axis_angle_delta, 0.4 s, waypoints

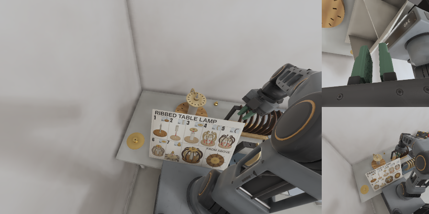R 368 -123 304, -17 28 -94, -83 -55 -2, 14. Base. Camera 14 179 737, 61 10 -79, 17 -99 0

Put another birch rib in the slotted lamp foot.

position: -8.8 -6.9 -2.9; rotation: -0.04 -0.02 1.00 36.3
